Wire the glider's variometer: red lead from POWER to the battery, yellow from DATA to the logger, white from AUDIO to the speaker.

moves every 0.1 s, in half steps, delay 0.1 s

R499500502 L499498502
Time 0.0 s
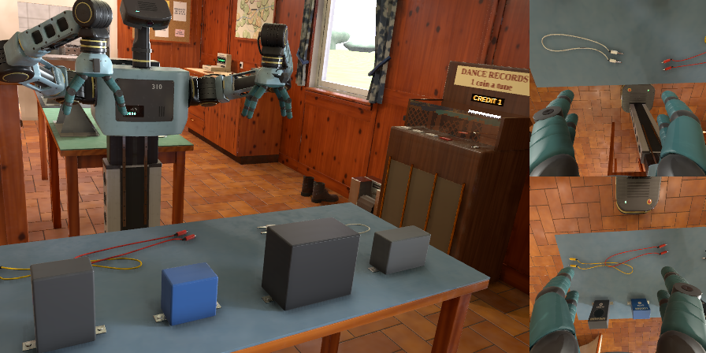C517 R397549530500600500589500545112t519434631i519566631m481566631r481434631e334527557 L504552585500600500411500455112t519566631i519434631m481434631r481566631e511530654

B502500504
B506501516
B512501532
B518502547
B523503560
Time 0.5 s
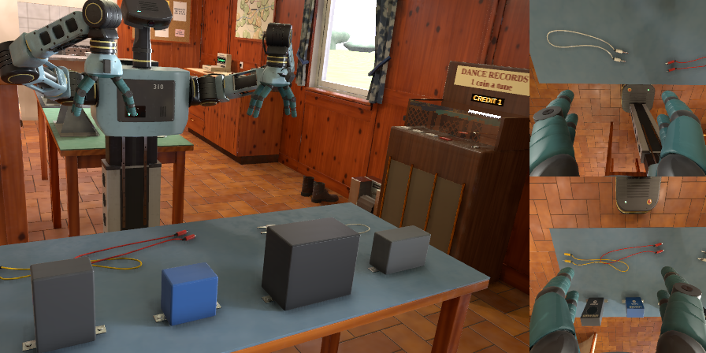C517 R409549527500600500586500551112t519434631i519566631m481566631r481434631e345527550 L512551591500600500414500448112t519566631i519434631m481434631r481566631e514530660

B526504569
R501498504 B528504575
B529504575
B528504573
B525504566
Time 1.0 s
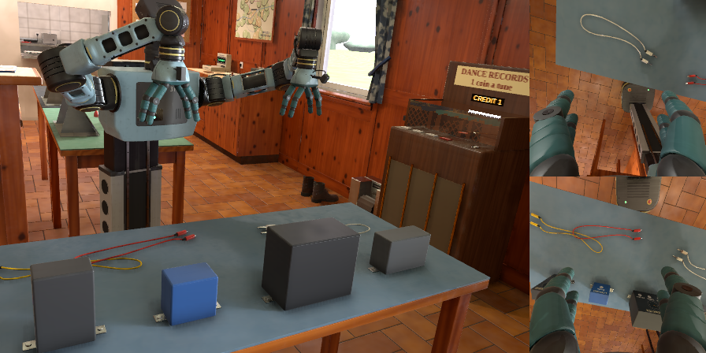C517 R448549526500600500572500570112t519434631i519566631m481566631r481434631e375527534 L533551611500600500428500430112t519566631i519434631m481434631r481566631e518530677

B521503555
B516502541
B509501526
hold
hold
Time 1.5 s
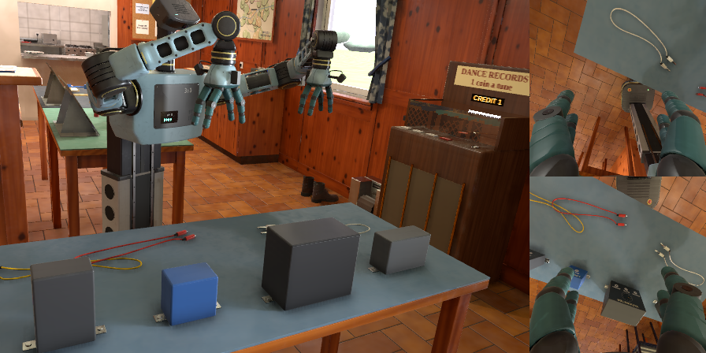C517 R474549530499600500560501580112t519434631i519566631m481566631r481434631e405527526 L545552628500600500440500420112t519566631i519434631m481434631r481566631e520530693

hold
L498500499
hold
hold
hold
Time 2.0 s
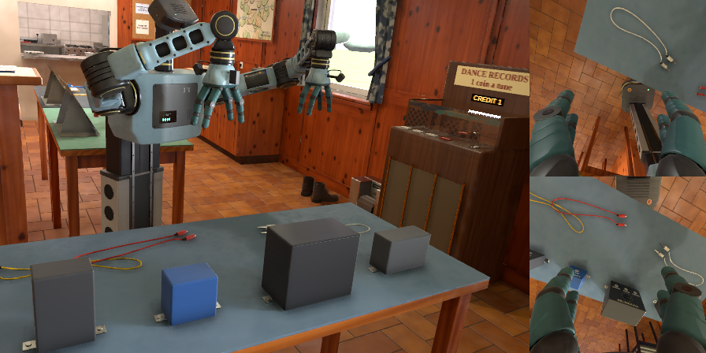C517 R473549530500600500560500580112t519434631i519566631m481566631r481434631e404527526 L544552628500600500440500420112t519566631i519434631m481434631r481566631e520530692

hold
hold
hold
hold
hold
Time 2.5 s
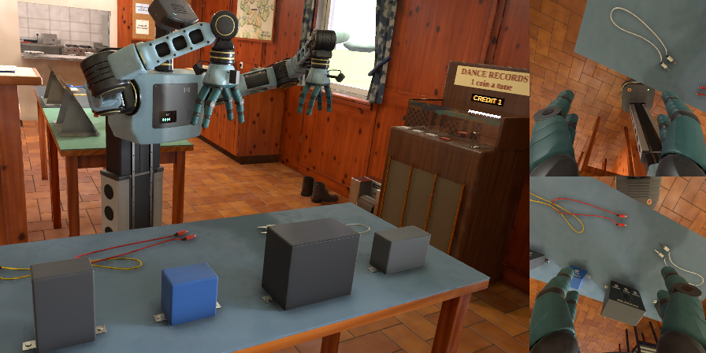C517 R473549530500600500560500580112t519434631i519566631m481566631r481434631e404527526 L544551628500600500440500420112t519566631i519434631m481434631r481566631e520530692

R499500502500498500500
R502504508503494497500
R509510516509484493500e498504499
R518518528515474487500e495504497
R529524542522462481500e493504496
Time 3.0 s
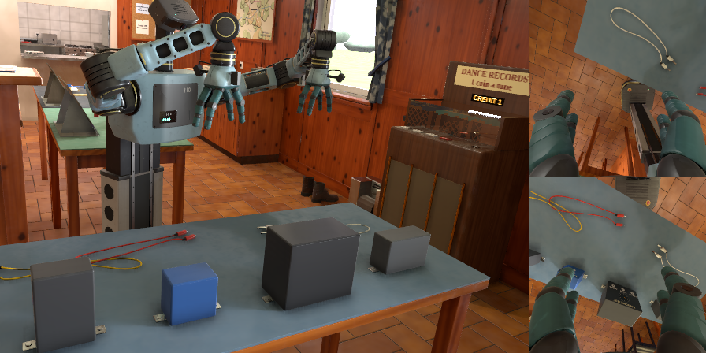C517 R474550531501600502556497583112t519434631i519566631m481566631r481434631e404528526 L544551628500600500440500420112t519566631i519434631m481434631r481566631e520530692

R538530558528450473500e490506495
R544532573536442465500e488508493
R550532588541436455500e483510492
R554526599547434445500e481510491
R558518606551436433500e474514489
